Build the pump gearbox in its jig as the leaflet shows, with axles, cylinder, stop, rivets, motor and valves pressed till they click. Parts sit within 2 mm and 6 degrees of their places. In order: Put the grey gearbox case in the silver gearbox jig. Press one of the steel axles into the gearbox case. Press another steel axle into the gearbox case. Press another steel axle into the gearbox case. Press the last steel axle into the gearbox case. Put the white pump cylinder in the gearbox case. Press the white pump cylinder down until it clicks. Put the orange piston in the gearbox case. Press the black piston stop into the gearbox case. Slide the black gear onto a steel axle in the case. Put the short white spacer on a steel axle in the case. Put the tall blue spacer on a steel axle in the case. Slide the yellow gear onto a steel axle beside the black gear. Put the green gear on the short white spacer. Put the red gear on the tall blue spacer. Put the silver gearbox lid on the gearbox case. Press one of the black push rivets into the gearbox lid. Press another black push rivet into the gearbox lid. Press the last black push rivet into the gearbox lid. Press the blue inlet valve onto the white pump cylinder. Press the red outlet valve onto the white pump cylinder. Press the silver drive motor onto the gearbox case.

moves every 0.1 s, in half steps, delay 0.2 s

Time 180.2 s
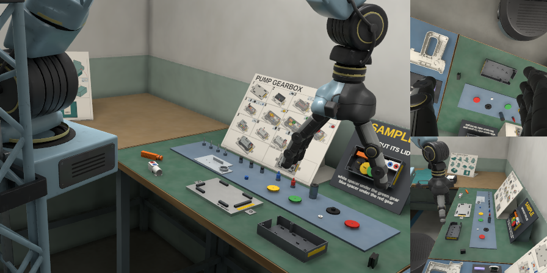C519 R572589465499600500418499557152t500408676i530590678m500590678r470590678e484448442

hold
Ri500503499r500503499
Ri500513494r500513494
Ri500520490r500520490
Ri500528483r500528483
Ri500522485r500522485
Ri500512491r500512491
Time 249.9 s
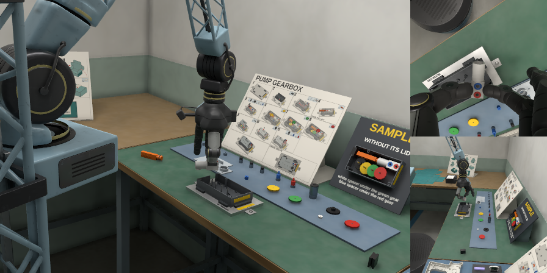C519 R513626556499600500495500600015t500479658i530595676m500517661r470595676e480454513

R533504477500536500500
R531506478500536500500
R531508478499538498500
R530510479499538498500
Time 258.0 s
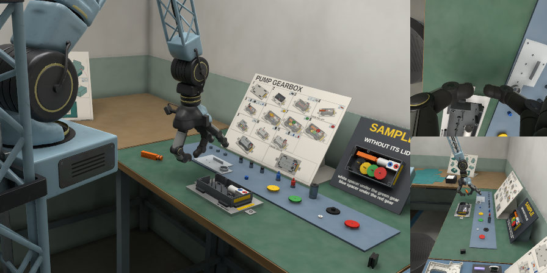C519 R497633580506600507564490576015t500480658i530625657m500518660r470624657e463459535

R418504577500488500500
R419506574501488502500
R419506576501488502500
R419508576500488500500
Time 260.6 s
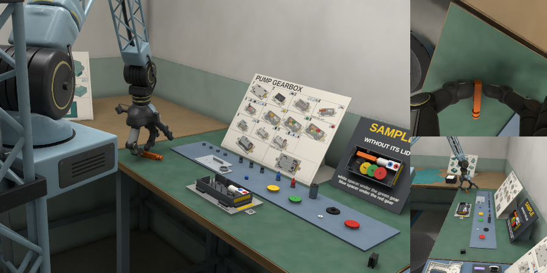C519 R458645617504600508547491588012t500481658i530625657m500517660r470624657e437473560

Rt500499500m500499500
Rt500501498i500498502m500495497r500498502
Ri500496503r500497503
Rt500503498i500496503m500495497r500496503
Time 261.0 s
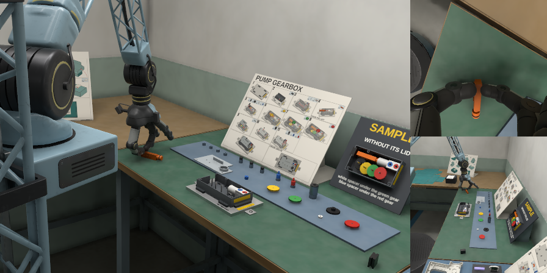C519 R458645617504600508547491588005t500484658i530625657m500513661r470624657e437473560

Rt500504499i500496503m500494498r500495504
Rt500505498i500494505m500494497r500494505
R500494500i500494505m500493497
R502486499i500493505m500492496r500495504
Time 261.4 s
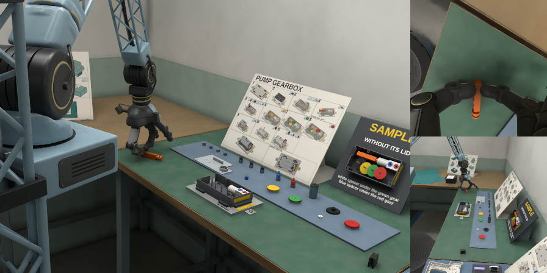C519 R458645617504600508547491588005t500484657i530620660m500512660r470620660e437473560

R513470489500504500500t500506497m500491495r500493505
R526458476500508500500i500495503m500490495
R547458456500510500500t500507496i500496503r500494504
R564464441500514500500i500496503m500489494r500496503
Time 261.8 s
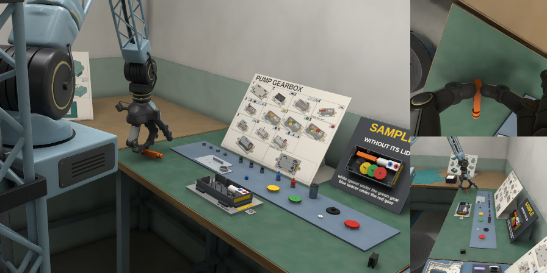C519 R459642617504600508548491587005t500484658i530613666m500512660r470614665e437471558

R574472434500516500500t500508496i500496503m500488494r500496503
R575480431498516501500i500496502m500487493r500496502
R574488429498516501500
R575490431500516500500t500509495i500497502m500486492r500497502
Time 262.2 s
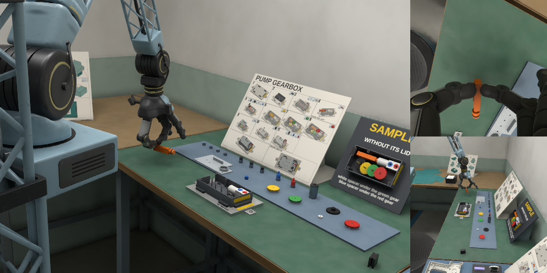C519 R471634605505600508556490582005t500484658i530608669m500512660r470608669e443463549

R577492430500516500500t500510494i500497502m500485491r500497502
R576496428497514499500
R577500430497514499500t500511493i500496502m500483490r500496502
R575502431500516500500
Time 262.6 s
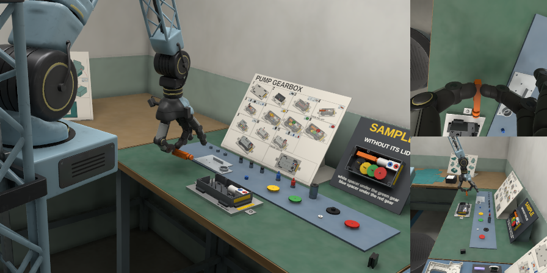C519 R487631590506600507566491575005t500484658i530605672m500512660r470604672e453459541

R575506431500516500500t500512493i500496502m500482489r500496502
R572512433499516498500t500513492i500496502m500481488r500496502
R555518448499512498500i500495502r500496502
R537518466
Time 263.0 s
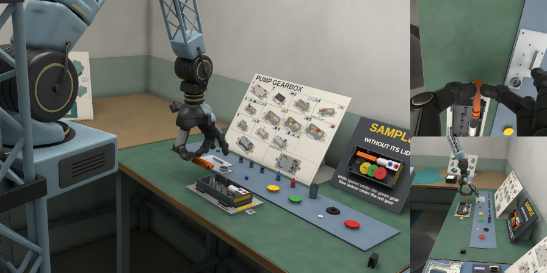C519 R504632575506600506574491567005t500484658i530601674m500512660r470601674e464458534

R518512482498502501500i500497501r500497501
R506504495
hold
hold
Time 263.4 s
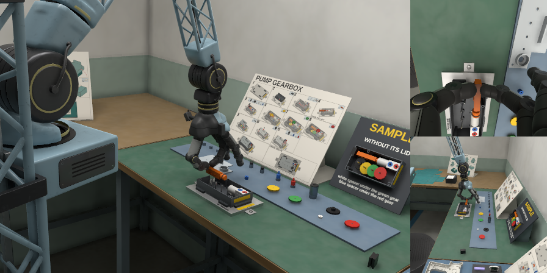C519 R512635567507600505577491563004t500484659i530596676m500512660r470597676e472460531

hold
R500504500
R501506497
R501508497
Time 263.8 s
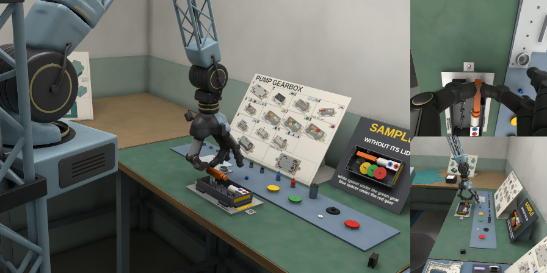C519 R513635567507600505577492563004t500484659i530595676m500512660r470595676e472460532

R501506497502502499500
R500508500
R500510500
R500512500
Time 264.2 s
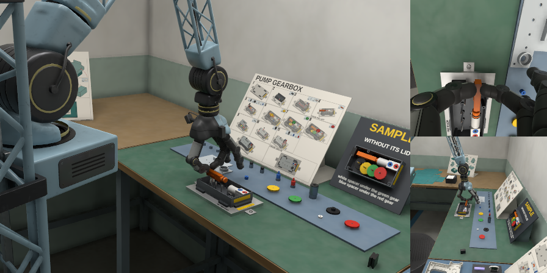C519 R513637566507600505578491562004t500484659i530595676m500512660r470595676e473461532

R500510500
R500510500
R500510500
R501508502
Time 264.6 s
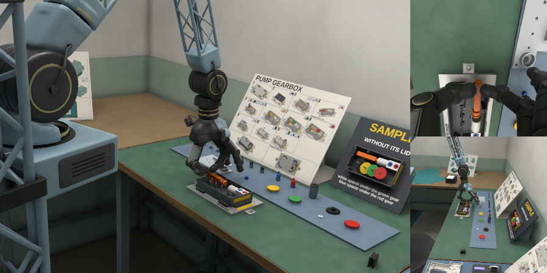C519 R513639566507600506578491562004t500484659i530595676m500512660r470595676e474463533

R501504502
R501502502
R500504500
hold
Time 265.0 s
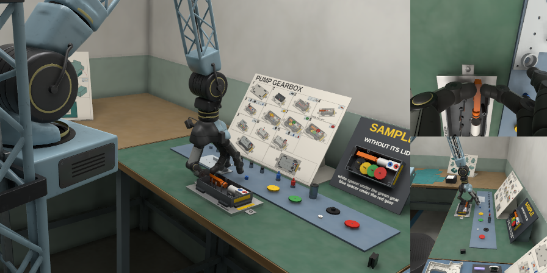C519 R513641566507600506578491562004t500484659i530595676m500512660r470595676e475464534

hold
R500500500
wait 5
Rt500507495m500489494
Rt500501500m500499500
R500498500t500499500m500501500
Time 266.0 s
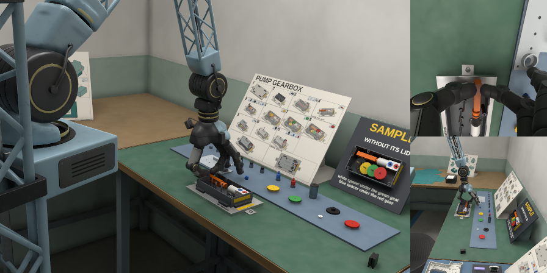C519 R513641566507600506578491562004t500484658i530595676m500512660r470595676e475464534

hold
Rt500498500m500502500
Rt500497500i500505498m500503500r500505497
Rt500495500i500517491m500506500r500516492
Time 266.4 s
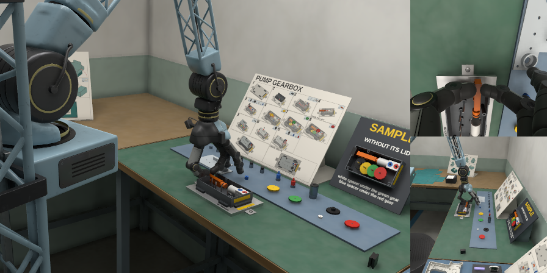C519 R513641566507600506578491562006t500484658i530595676m500513661r470595676e475464534

Rt500492499i500520489m500508499r500517491
Rt500490500i500518488m500510500r500520488
Rt500489500i500514490m500511500r500514489
Rt500488502i500510492m500512500r500511491
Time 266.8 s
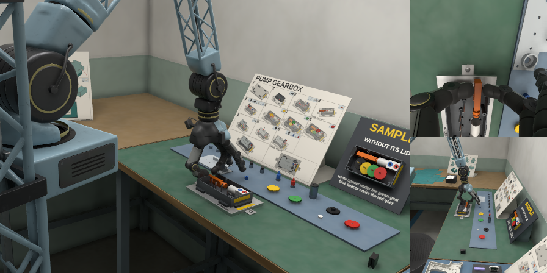C519 R513641566507600506578491562015t500479658i530609669m500518660r470608670e475464534

Rt500488503m500512502
Rt500488508m500512508r500504497
Rt500488512i500501499m500510512
Rt500489514m500507513
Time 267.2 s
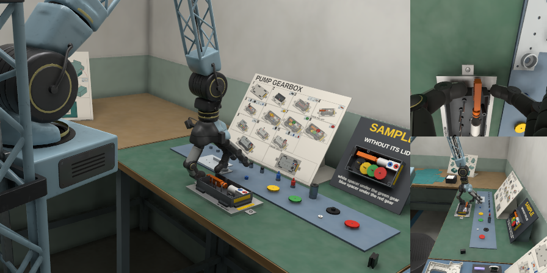C519 R513641566507600506578491562045t500465660i530624658m500534661r470623658e475464534

Rt500490510m500510510
Rt500490507
Rt500489504i500502498
Rt500489502
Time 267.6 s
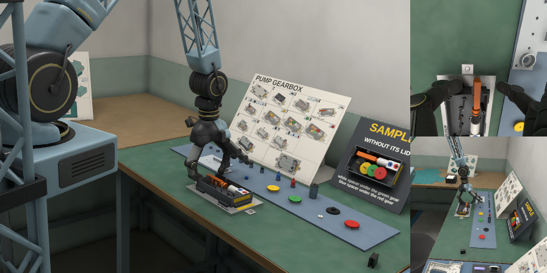C519 R513640567507600505578491562062t500459671i530623658m500545675r470625657e475463534

Rt500488501
Rt500486501
Rt500484501
Rt500483502
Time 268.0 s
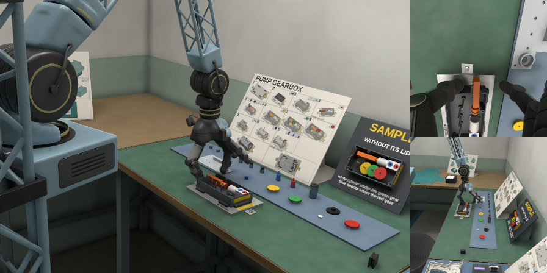C519 R513639567506600505578492562066t500460672i530623659m500550678r470625657e474463534

Rt500482502
Rt500482503
Rt500482503
Rt500483503
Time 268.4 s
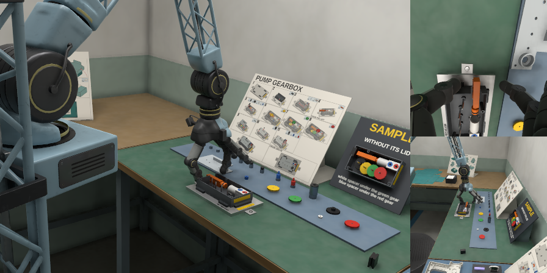C519 R513639567506600505578492562072t500455672i530623659m500550678r470625657e474463534

Rt500484503
hold
Rt500486502
Rt500486502
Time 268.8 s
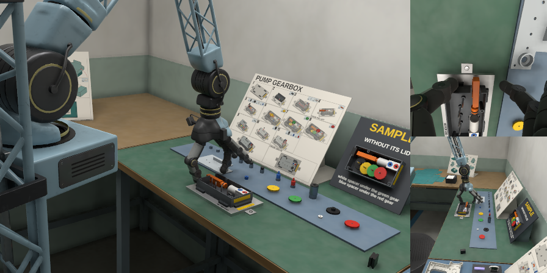C519 R514639567506600504578493562077t500449675i530623659m500550678r470625657e474463534

R496516496t500487502
R496514496
R496508496
R496504496503498496500t500490501
R497494499503496496500t500502500
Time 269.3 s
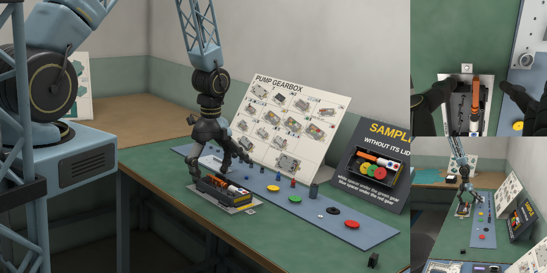C519 R514638567505600504578493562079t500447676i530623659m500550678r470625657e474463534

R498486501503488496500t500506499
R499486503501478497500t500509499
R499486503502472499500t500507499
R497488504502470499500t500507499
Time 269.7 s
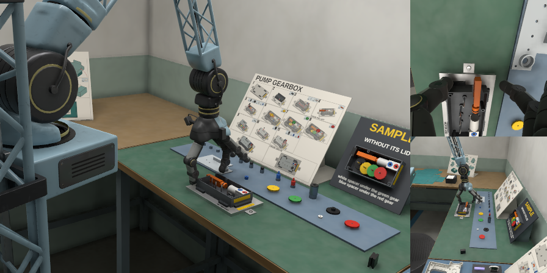C519 R513638567507600505575492566085t500441677i530623659m500550678r470625657e474462532

R497488504500468500500
R498488505500466500500t500506499
R498490505500466500500t500503500
R498490505500466500500
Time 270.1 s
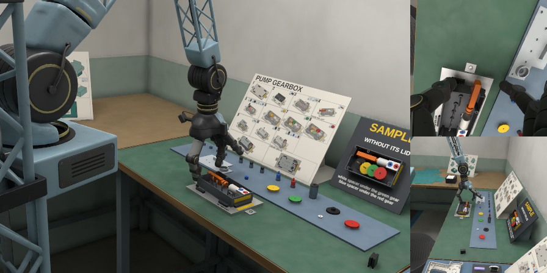C519 R511635568506600507559491580079t500448676i530623659m500550678r470625657e475460528

R499492507500466500500
R496494506500466500500
R495496507500466500500t500498501
R495496507500466500500t500497501
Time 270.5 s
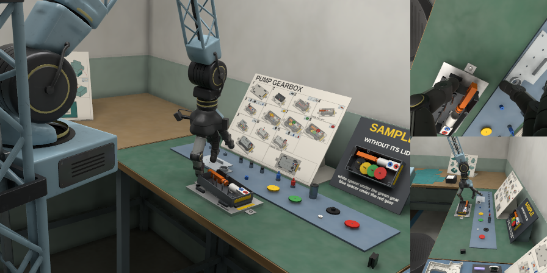C519 R510633570504600509538491592075t500451675i530623659m500550678r470625657e477459525

R496496509500468500500t500497501
R494496510500468500500t500496500
R494498510500468500500
R494498510500468500500t500497500
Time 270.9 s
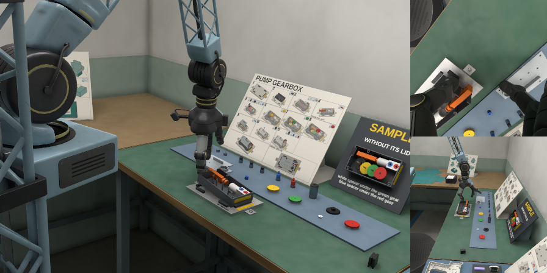C519 R508632572502600509512490599076t500450676i530623659m500550678r470625657e480459521

R492498511500466500500
R492498511501468502500
R490500512501468502500t500500499
R492502511500468500500
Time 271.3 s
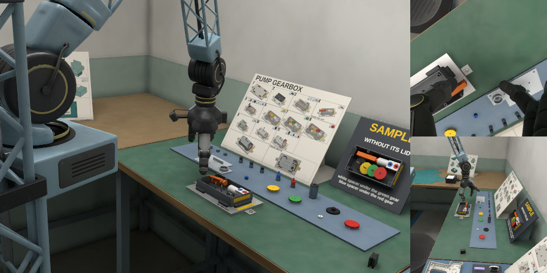C519 R507631574500600509490491599078t500448676i530623659m500550678r470625657e483459520

R490502512500468500500t500501500
R490504512500470500500
R493504508500470500500
R492504511501468502500
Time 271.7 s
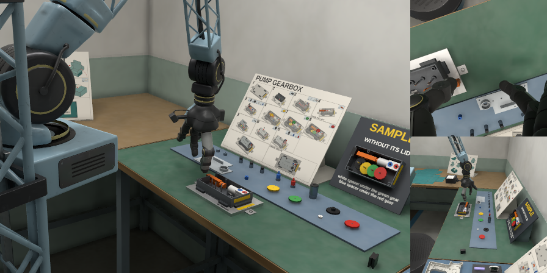C519 R504632577497600509467490594078t500448675i530623659m500550678r470625657e486461518

R492506511501470502500
R495508507500474500500
R494510505500480500500
R496510504500490500500
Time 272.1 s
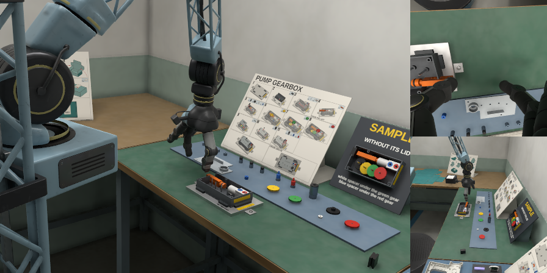C519 R503633579494599509446490583078t500448676i530623659m500550678r470625657e490463517

R497510504
hold
R500502500
hold
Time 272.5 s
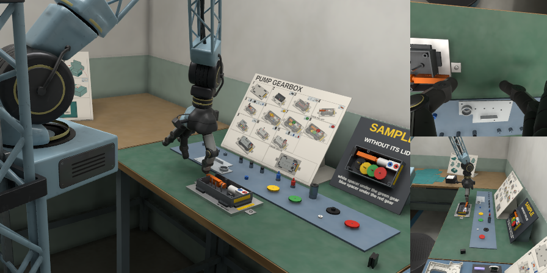C519 R502635580494599508438490578078t500448676i530623659m500550678r470625657e492465519

hold
hold
R500500500500498500500
R501500497500496500500
R504500494
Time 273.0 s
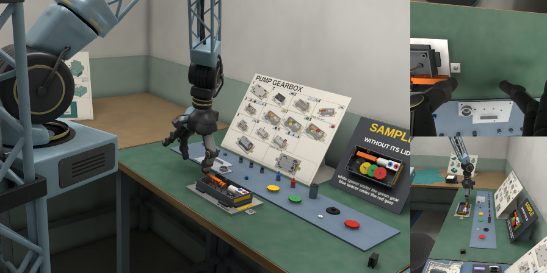C519 R502635580494599508438490578078t500448676i530623659m500550678r470625657e492465519

R505500493
R505500493
R505500493
R507500492
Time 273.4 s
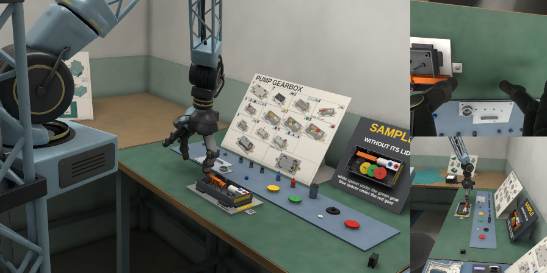C519 R503635579493599508437490577078t500448676i530623659m500550678r470625657e493465518

R507500492
R505500493
R505500493
R505500493
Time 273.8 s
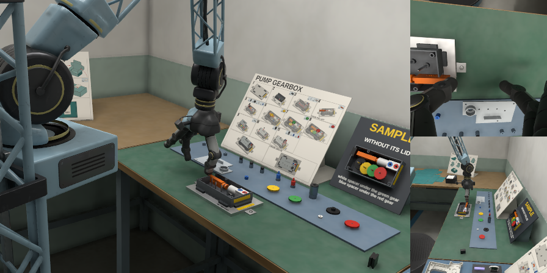C519 R504635577493599508437490577078t500448676i530623659m500550678r470625657e493465517

R503500496
hold
hold
hold
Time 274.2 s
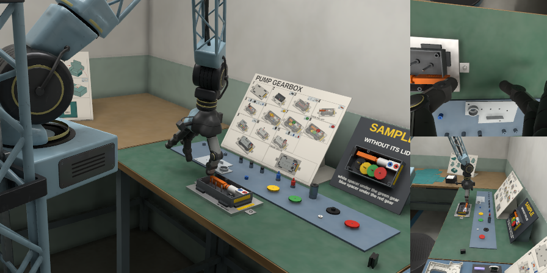C519 R505635576493599508437490577078t500448676i530623659m500550678r470625657e494465516

R501500497
R504500496
R507500492500502500500
R507500492
